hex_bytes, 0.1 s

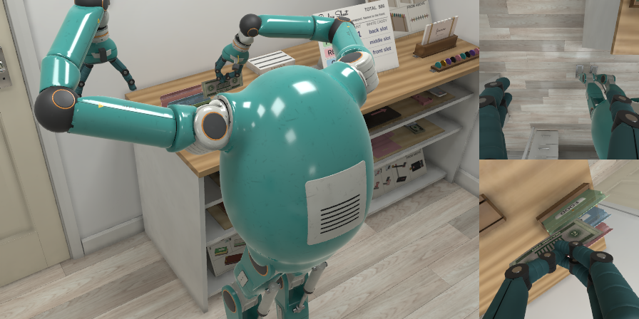R -43 854 1596, -38 90 21, -93 -36 -12, 0, tips 0 -1 143, 12 2 144, -12 3 146. L -335 666 1162, -1 100 -1, 86 1 51, 126, tips 0 75 145, 12 -74 147, -12 -74 147. Base. Camera 1059, 1 60 80, 100 -2 0

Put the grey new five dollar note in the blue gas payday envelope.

7F891287E7CB7AD7D2FFF800800800800800800800800800800800800800800800000800800800800800800800800800800800800
